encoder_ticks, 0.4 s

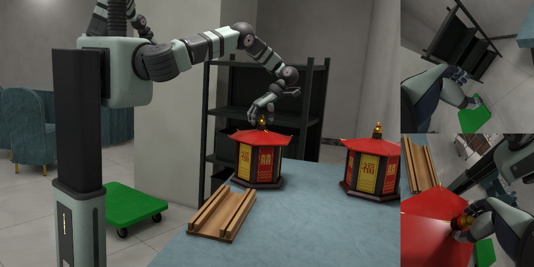R joints 116 21 12 60 73 -86 135, 455 -345 236, 1 2 -100, -82 58 0, 49, tips 12 9 104, 18 70 105, 4 70 105, -11 70 102. L joints 170 -19 -38 123 -41 -17 -1, 452 266 429, 0 -1 -100, -100 0 0, 51, tips 13 -7 104, 18 -71 105, 3 -71 105, -11 -71 102. Torso joints 837. Base. Camera -672 -1080 487, 71 66 -22, 69 -73 4
3367,2291,2185,2735,2879,1064,3581,49,12,9,104,18,70,105,4,70,105,-11,70,102,3980,1829,1620,3442,1580,1849,2031,51,13,-7,104,18,-71,105,3,-71,105,-11,-71,102,837,0,0,2048

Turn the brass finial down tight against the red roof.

3448,2234,2072,2775,2832,966,3572,49,12,8,104,18,71,105,4,70,105,-11,70,102,3980,1829,1620,3443,1580,1849,2030,52,13,-7,104,18,-71,105,3,-71,105,-10,-71,102,837,0,0,2048
